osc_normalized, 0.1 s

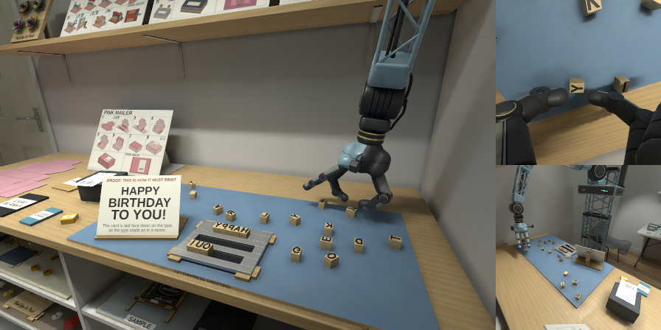R 683 -293 49, 6 12 -99, 46 87 14, 26, tips 0 -26 157, 30 125 157, 0 23 160, -30 125 157. Camera 16 -167 374, 92 23 -31, 23 -97 -3

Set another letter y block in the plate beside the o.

[-0.002, 0.001, -0.030, 0.000, 0.000, 0.000, 0.67, 0.000, 0.006, -0.001, 0.000, 0.000, 0.000, 0.000, 0.000, 0.000, 0.000, 0.000, 0.000]
